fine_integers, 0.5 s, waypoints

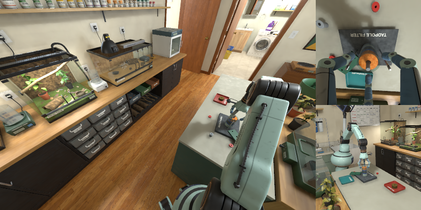R 283 -561 128, 0 1 -100, 6 -100 -1, 72, tips 0 -44 146, 38 22 146, -38 22 146. Base. Camera 48 176 739, 66 -29 -69, -41 -91 0
28333,-56146,12789,-31291,-880,43,7162,0,-4384,14626,3768,2206,14639,-3794,2216,14622,0,0,0

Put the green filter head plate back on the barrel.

25378,-55111,17942,-31015,-4186,160,8128,0,-4884,14626,4268,2406,14639,-4194,2416,14622,6,6,0
